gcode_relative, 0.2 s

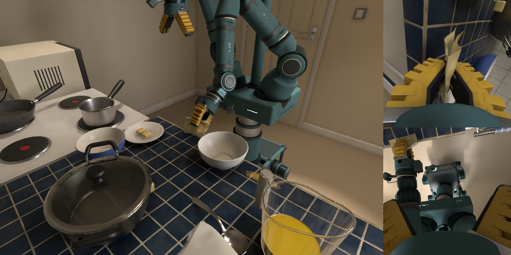R 455 -92 334, 0 0 -100, 0 -100 0, 87. L 512 55 46, 80 -1 -60, 60 0 80, 0. Camera 1022 540 456, -61 -61 -51, -70 72 -2

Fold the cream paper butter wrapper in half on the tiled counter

T2 G91 G1 X0.0 Y0.0 Z0.0 A0.0 B0.0 C0.0 S0.0
